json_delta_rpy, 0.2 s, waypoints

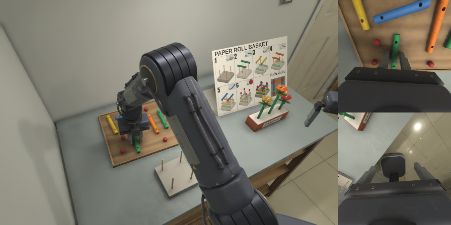R 442 -58 1049, 0 0 -100, 0 -100 0, 110. L 342 573 848, 0 0 -100, 55 -84 0, 29. Base. Camera -128 320 1557, 67 17 -72, 28 -96 4

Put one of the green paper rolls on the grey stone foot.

{"right": {"position": {"x": -0.1, "y": 0.0, "z": 0.0}, "rotation": {"roll": 0.1, "pitch": -0.1, "yaw": 0.0}}, "left": {"position": {"x": -0.5, "y": -0.4, "z": -4.8}, "rotation": {"roll": 0.1, "pitch": -0.1, "yaw": 0.0}}, "base": {"forward": 0.2, "left": 0.1, "turn_left": 0.0}}
